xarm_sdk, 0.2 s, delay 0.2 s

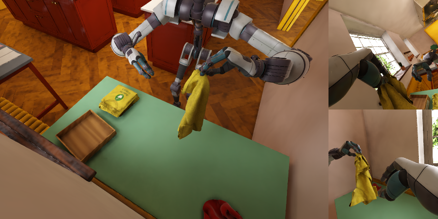R 702 -8 407, 1 81 -58, 80 34 49, 29, tips 21 33 153, 30 82 154, 6 83 155. L 733 270 565, 39 -72 -57, -26 50 -82, 0, tips 23 -43 154, 30 -65 155, 5 -63 155. Base. Camera 1232 350 974, -51 -26 -82, -48 88 2
right.set_servo_cartesian([701.6, -7.6, 407.1, 140.0, -40.3, 141.6])
right.set_gripper_position(208)
right.move_thumb(21.5, 33.2, 153.5)
right.move_index(29.5, 82.4, 154.3)
right.move_middle(5.8, 83.1, 154.6)
left.set_servo_cartesian([733.1, 269.5, 565.3, -124.5, 0.5, -151.8])
left.set_gripper_position(3)
left.move_thumb(22.7, -43.5, 153.8)
left.move_index(29.5, -65.0, 155.2)
left.move_middle(4.7, -63.5, 155.4)
base.move(0.0, 0.0, 0.0)

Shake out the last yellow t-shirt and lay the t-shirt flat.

right.set_servo_cartesian([708.1, 11.0, 413.4, 139.4, -52.1, 140.3])
right.set_gripper_position(210)
right.move_thumb(21.6, 33.1, 153.7)
right.move_index(29.5, 82.6, 154.3)
right.move_middle(5.5, 82.9, 154.7)
left.set_servo_cartesian([731.0, 264.1, 560.5, -124.5, 0.4, -160.4])
left.set_gripper_position(0)
left.move_thumb(23.5, -65.0, 146.0)
left.move_index(28.9, -49.9, 149.0)
left.move_middle(6.6, -55.5, 150.5)
base.move(-0.1, 0.0, 0.0)
